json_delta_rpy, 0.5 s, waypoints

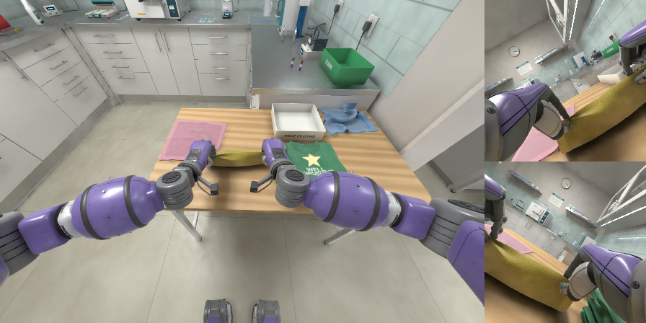R 535 -78 875, 54 9 -84, 84 3 54, 0, tips 16 40 122, 16 58 124, 7 45 63, -10 44 55. L 529 101 874, 53 -16 -84, -84 5 -54, 0, tips 17 -40 122, 17 -58 125, 7 -45 63, -10 -43 56. Base. Head 0 52. Camera 161 0 1309, 62 0 -78, 0 -100 0

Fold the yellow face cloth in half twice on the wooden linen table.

{"right": {"position": {"x": -33.0, "y": -1.6, "z": -26.1}, "rotation": {"roll": 0.5, "pitch": -7.7, "yaw": 0.0}, "thumb": {"thumb_x": 2.0, "thumb_y": 13.9, "thumb_z": -5.5}, "index": {"index_x": 2.5, "index_y": -16.0, "index_z": -6.6}, "middle": {"middle_x": -0.1, "middle_y": -0.2, "middle_z": 0.7}, "ring": {"ring_x": 0.0, "ring_y": -0.6, "ring_z": 0.1}}, "left": {"position": {"x": -32.6, "y": -1.4, "z": -25.5}, "rotation": {"roll": -1.1, "pitch": -7.7, "yaw": -0.9}, "thumb": {"thumb_x": 0.3, "thumb_y": -13.6, "thumb_z": -5.1}, "index": {"index_x": 2.2, "index_y": 16.4, "index_z": -6.8}, "middle": {"middle_x": -0.1, "middle_y": 0.3, "middle_z": 0.6}, "ring": {"ring_x": 0.0, "ring_y": 0.1, "ring_z": 0.1}}, "base": {"forward": -0.1, "left": -0.2, "turn_left": 0.0}}
